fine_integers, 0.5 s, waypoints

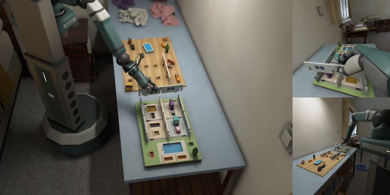R -53 -764 146, 42 -65 -63, -83 -55 1, 0, tips 14 39 124, 23 54 126, 6 55 125. Base. Camera -1037 -1244 1214, 61 33 -72, 48 -87 0
-5272,-76408,14610,22199,-11860,10407,43,1431,3949,12445,2348,5438,12607,587,5547,12537,0,0,0

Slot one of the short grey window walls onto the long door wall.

-5235,-75931,12302,21829,-11931,10765,0,1783,6028,11573,2141,4378,12162,555,4548,12045,-1,0,-1
